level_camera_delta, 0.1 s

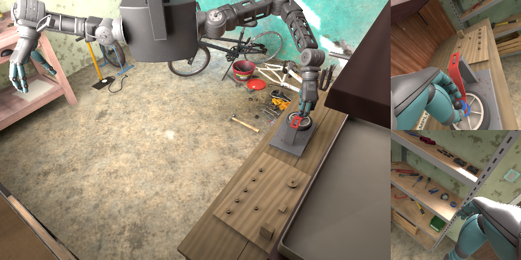R -561 479 757, 12 99 -8, -49 -1 -87, 96, tips 15 -12 123, 21 106 124, 4 106 125, -13 107 122. L 418 767 868, -1 100 1, 11 -1 99, 24, tips 15 -28 124, 24 -66 125, 6 -67 126, -10 -40 66. Base. Camera 882, -4 70 71, 100 6 0

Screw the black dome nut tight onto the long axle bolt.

R500500500 L499500499500470500499t500500500i500500500m500500500r500500500 B500500500
